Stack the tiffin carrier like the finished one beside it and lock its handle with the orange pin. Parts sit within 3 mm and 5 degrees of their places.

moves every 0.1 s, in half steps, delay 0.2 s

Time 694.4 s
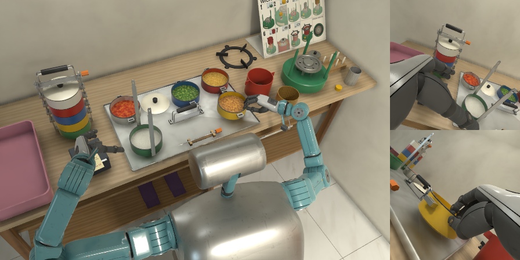C551 R569774503438573529434432532000t519550617i524560623m505561627e637799432 L440711406555553564580489440096t515512623i521394624m504394625e409742325

hold
hold
R502496498 L500498498
R502488498502500502500e500492498 L500492498e502492496
R500480498e500482498 L502482496e504482492
R500470498e498472496 L502474496e505472488
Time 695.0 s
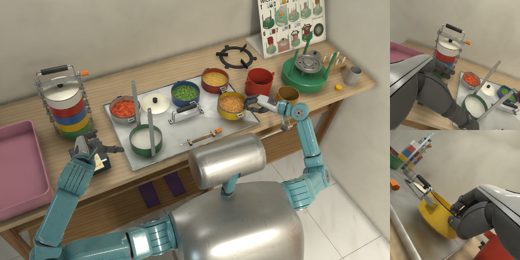C551 R569774503438573529434432532000t519550617i524560623m505561627e637799432 L440711406555553564580489440096t515512623i521394624m504394625e409742325

R502466498e496466496 L502468496e507464484
R502458498e496460494 L500462496502500500500e509456479
R500454498e496454496 L500456498e511448475
R500446498502500502500e496450498 L500448498e514438473
R502450498e494452496 L502452498e513440477
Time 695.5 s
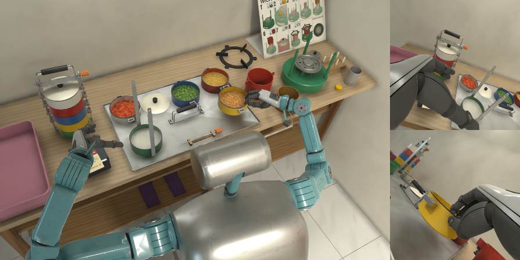C551 R569764502438573530434431531000t519550617i524560623m505561627e636791431 L441702405555553564579490440096t515512623i521394624m504394625e411734321

R502452498e494452494 L500456500e511444479
R500452500e494452494 L500456500e511444479
R500454500e494452496 L500456498e511444479
R500460500e494456494 L500460498e509450481
R500458498e494456494 L500460500e509448481
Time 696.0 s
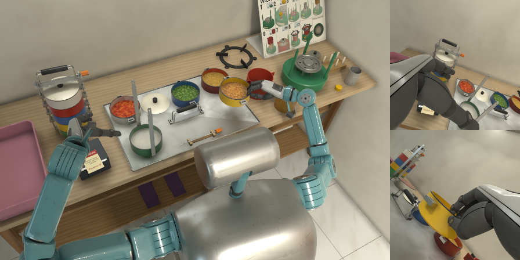C551 R569751502438572530435431531000t519550617i524560623m505561627e635778430 L441689405555553564579490440096t515512623i521394624m504394625e414718314

R500458498e494456492 L500460500e509448481
R500456500e494452494 L500458498e509446481
R500458500e494454492 L500458498e509448483
R502456500e494452494 L500458500e509444483
R502454498e494452494 L500456500e511442483
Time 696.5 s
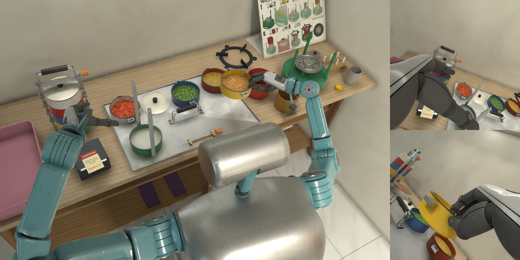C551 R569740502438572530435431531000t519550617i524560623m505561627e634765429 L441678405555553564579490440096t515512623i521394624m504394625e417703309

R500454498e494452494 L500456500e511444483
R500458500e494454494 L498460500e509448485
R500460500e494454494 L498462500e507450488
R500456500e494454494 L500460500e509446487
R500458500e494454494 L500458500e509446487
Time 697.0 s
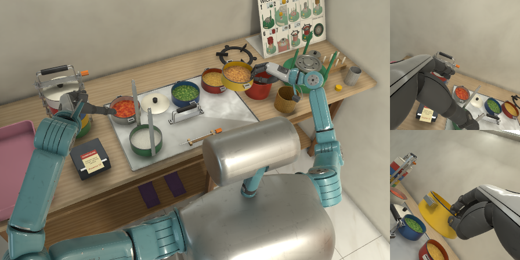C551 R569729502438572530435431531000t519550617i524560623m505561627e632752427 L441667405555553564579490440096t515512623i521394624m504394625e419688305

R500456500e494454494 L500458500e509446489
R500458500e494454494 L500460500e507448490
R500458500e492454494 L500460500e507448490
R500458500e492454494 L500458500e507446492
R502458500e494452494 L500460500e507446492
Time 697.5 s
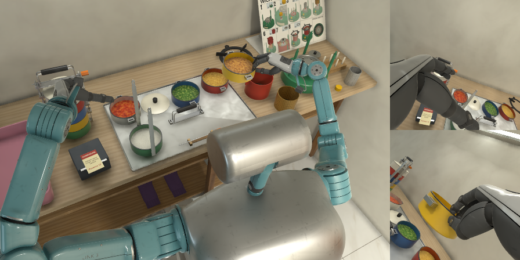C551 R569718502438572530435431531000t519550617i524560623m505561627e630739426 L441656405555553564579490440096t515512623i521394624m504394625e422674302

R500456500e494452494 L500458500e507446492
R500456498e494452496 L500456500e508446494
R500458498e494454496 L498458500e508448494
R500458500e494454496 L498460502e508448494
R500460500e492454496 L500462502e506450496
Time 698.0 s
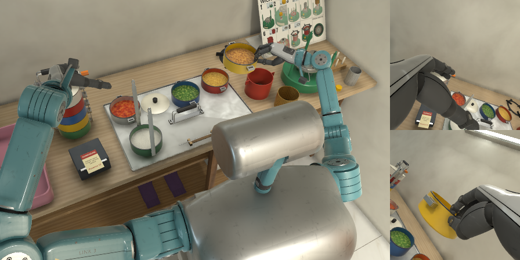C551 R569707502438572530435431531000t519550617i524560623m505561627e628726424 L441644405555553564579490440096t515512623i521394624m504394625e424659299

R500460500500500500500e492452496 L500462500498500500500e506450496
R500462500e492454496 L498462500e504450496
R500466500e492458494 L498468502e502456494
R500474500500502502500e494466494 L500476502e502466496
R500484500e494480496 L500484500e504480496
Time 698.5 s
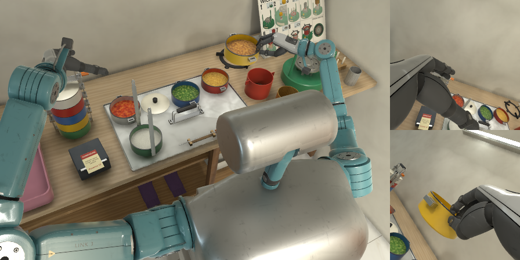C551 R569697503438573529434431531000t519550617i524560623m505561627e626714423 L440634406555553564579489440096t515512623i521394624m504394625e425645298

R500492500 L500492500
hold
L500498500
R502494500
hold
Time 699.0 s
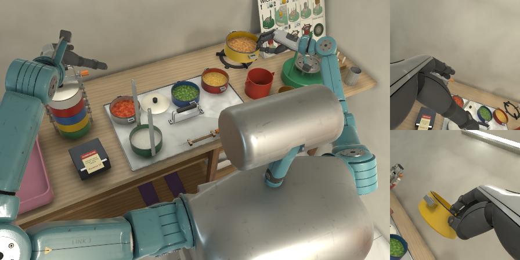C551 R569694503438573530434431532000t519550617i524560623m505561627e625709422 L440631406555553564579489440096t515512623i521394624m504394625e426640297

hold
B500499502
B499495507
B499491515
B499486523
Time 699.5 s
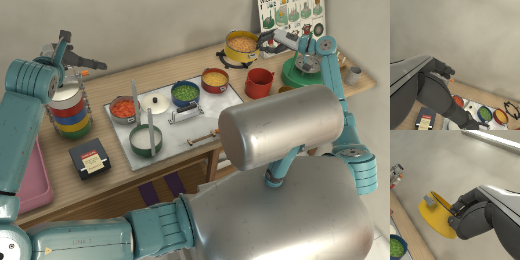C551 R568694503438573529434431531000t519550617i524560623m505561627e625709422 L440631406555553564580489441096t515512623i521394624m504394625e426640297

B498482530
B497477536
B497473543
B498470549
B498466555
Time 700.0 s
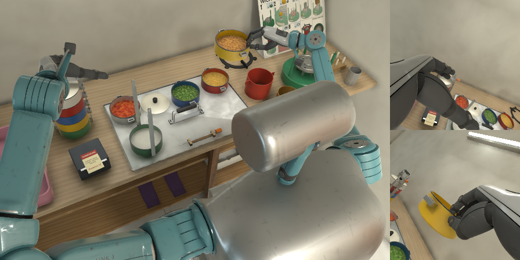C551 R558694506435573522431431524000t519550617i524560623m505561627e624709431 L442631395548553570586489450096t515512623i521394624m504394625e438640287

B497463560
B497460565
B497458569
B497455573
B497453576
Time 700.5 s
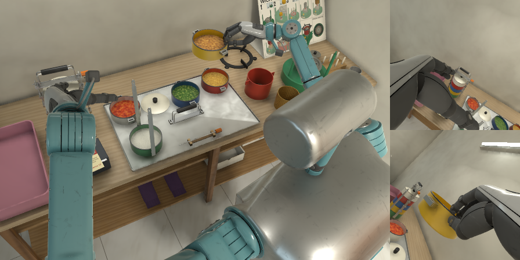C551 R537694510432573507428431507000t519550617i524560623m505561627e618709451 L449631375530553579595489471096t515512623i521394624m504394625e468640269

B497452578
B497451579
B498450580
B498450581
B497450581
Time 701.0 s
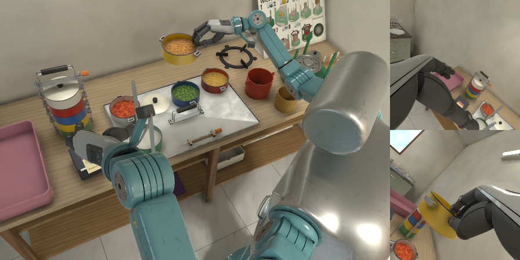C551 R508694506433573486429431485000t519550617i524560623m505561627e604709474 L465631351505553585599489500096t515512623i521394624m504394625e514640256

B497451580
B497452578
B497454575
B497456572
R500498500500500502500 B497458569
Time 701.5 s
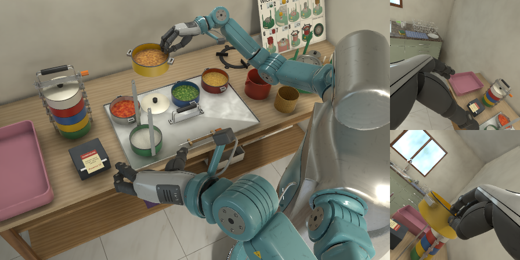C551 R481694494440573466437431464000t519550617i524560623m505561627e582709493 L487631333479553582594489531096t515512623i521394624m504394625e563640258

B497460565
B498463560
B498467554
B497470548
B497474542
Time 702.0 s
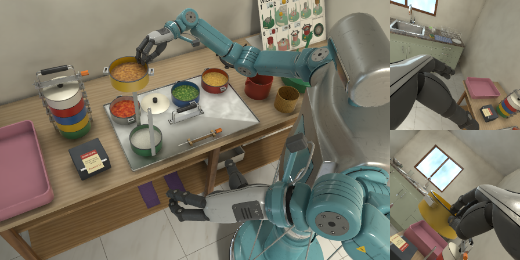C551 R463694479451573452448431449000t519550617i524560623m505561627e560709503 L509631325459553574584489554096t515512623i521394624m504394625e603640271

B498478536
B498482529
R500498498498500500500 B499487522
B499491514
B499496507
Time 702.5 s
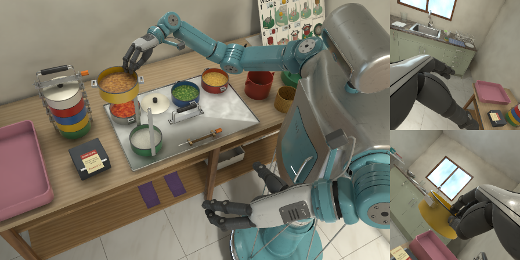C551 R454694468458573446456431442000t519550617i524560623m505561627e546709506 L522631322449553567575489565096t515512623i521394624m504394625e625640284

hold
hold
hold
hold
hold
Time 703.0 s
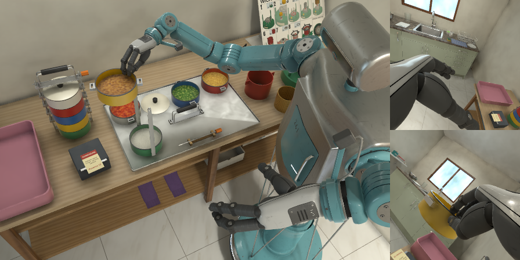C551 R453694466459573445457431441000t519550617i524560623m505561627e543709506 L524631321448553566574489567096t515512623i521394624m504394625e628640286

R506500498498508500500
R514502495500516500500
R522502493500526500500
R525502490498532500500
R527502488498536502500
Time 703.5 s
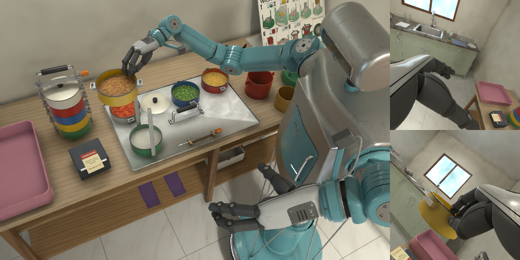C551 R455695466455573449452432445000t519550617i524560623m505561627e545712507 L524631321448553566574489567096t515512623i521394624m504394625e628640286

R527502488498536502500
R527502488498536502500
R527504488498536500500
R525504488498538500500
R525504488500538500500
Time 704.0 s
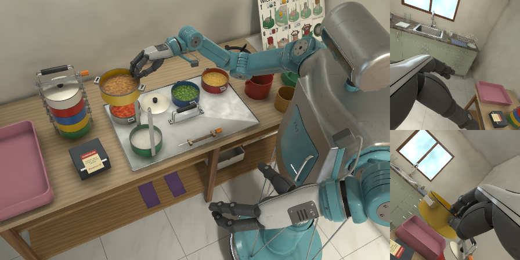C551 R461696463441573467436432464000t519550617i524560623m505561627e556721510 L524631322448553566574489567096t515512623i521394624m504394625e628640286

R525504488500538502500
R525504488500538502500
R525504488500538500500
R525506486500538500500
R525506486500538502500
